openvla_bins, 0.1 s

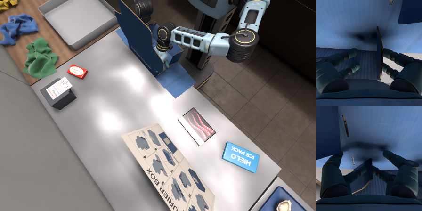R -96 -369 885, -13 42 90, 66 71 -24, 87, tips 19 -66 131, 19 37 129, -19 7 122, -19 -12 122. L -15 -212 821, -24 51 82, 68 69 -23, 41, tips 19 28 113, 19 -29 113, -19 -28 113, -19 30 114. Base. Camera 1577, -2 -31 -95

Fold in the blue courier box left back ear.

128 128 128 128 128 128 210 128 128 128 128 128 128 128 128 128 128 128 128 128 128 128 128 128 128 93 128 128 128 128 128 128 128 128 128 128 128 128 128 128 128
